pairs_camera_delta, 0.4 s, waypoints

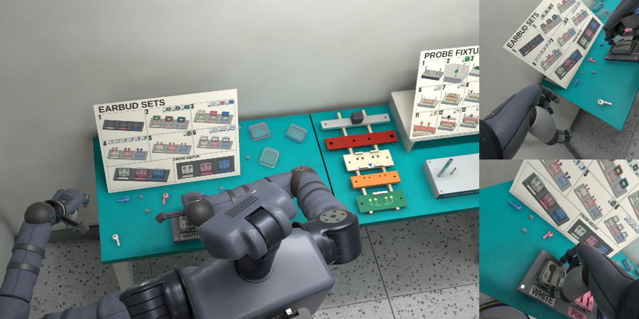R -152 177 1771, -5 60 80, -20 -79 58, 28, tips 14 15 124, 15 73 125, 6 44 67, -10 42 59, -22 40 54. L -452 159 1652, -7 50 86, -33 80 -50, 40, tips 15 -9 124, 15 -85 125, 6 -43 74, -10 -40 66, -21 -39 60. Base. Camera 1659, 7 -51 -86

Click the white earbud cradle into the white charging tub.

R: position x=-1 y=+2 z=+1 rotation rx=+4.8 ry=-0.6 rz=+0.7 grip=-15 thumb thumb_x=+0 thumb_y=+6 thumb_z=+0 index index_x=+0 index_y=-5 index_z=-1 middle middle_x=+0 middle_y=+0 middle_z=+0 ring ring_x=+0 ring_y=+0 ring_z=+0 little little_x=+1 little_y=-1 little_z=+0 | L: position x=+1 y=+0 z=+0 grip=+1 thumb thumb_x=+0 thumb_y=+0 thumb_z=+0 index index_x=+0 index_y=+1 index_z=+0 middle middle_x=+0 middle_y=+0 middle_z=+0 ring ring_x=+0 ring_y=+0 ring_z=+0 little little_x=+0 little_y=+0 little_z=+0
